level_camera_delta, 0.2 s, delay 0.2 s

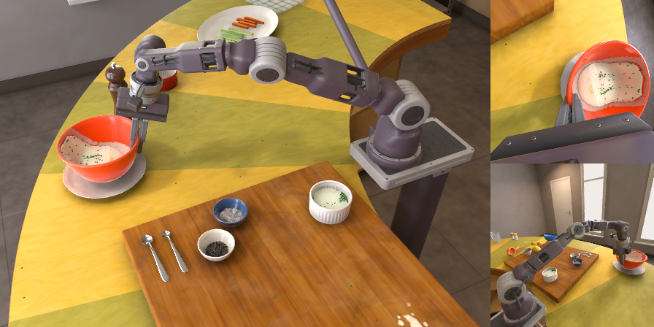R -266 769 930, -26 97 -4, -96 -26 -9, 4. Camera 1771, -1 66 75, 100 1 0

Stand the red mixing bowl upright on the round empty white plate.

R499515499500500501497
